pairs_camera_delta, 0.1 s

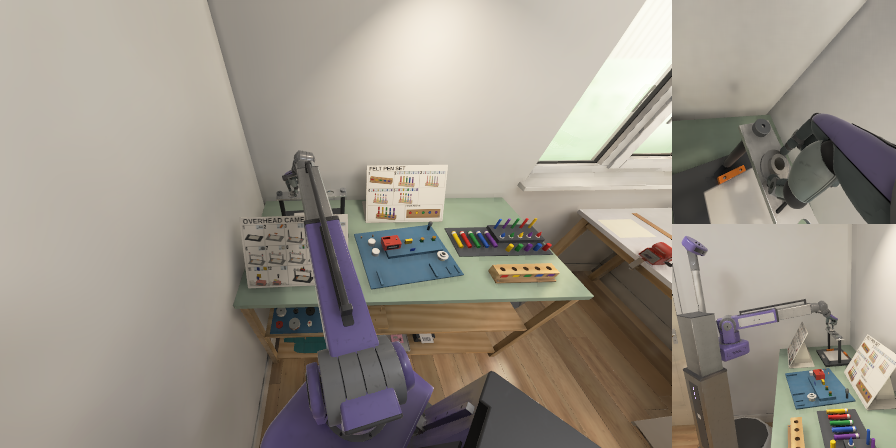R -204 -153 1062, 0 72 69, -63 -54 56, 13, tips 16 24 122, 15 71 123, 7 33 71, -7 29 65, -17 31 58. Base. Head -49 44. Camera 1667, 0 -72 -69

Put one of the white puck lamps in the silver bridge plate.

grip=+8 thumb thumb_x=+0 thumb_y=-5 thumb_z=+0 index index_x=+0 index_y=+4 index_z=+0 middle middle_x=-1 middle_y=+2 middle_z=+11 ring ring_x=-1 ring_y=+1 ring_z=+5 little little_x=+0 little_y=+0 little_z=+8 | base forward=+0 left=+0 turn_left=+0.0
